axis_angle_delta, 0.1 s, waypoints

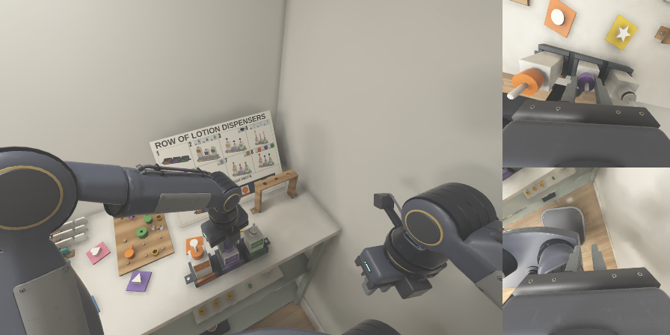R 169 -270 240, 0 0 -100, 0 -100 0, 20. L 378 -7 96, 0 1 -100, 45 -89 0, 32. Base. Camera 52 -15 697, 71 -12 -69, -17 -98 0

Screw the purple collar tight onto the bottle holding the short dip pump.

right position: 0.0 0.0 0.0; rotation: 0.63 -0.31 0.72 0.2
left position: 0.0 0.1 0.0; rotation: 0.00 0.00 -1.00 24.0; gripper: 0.0
base: 0.0 0.0 0.0
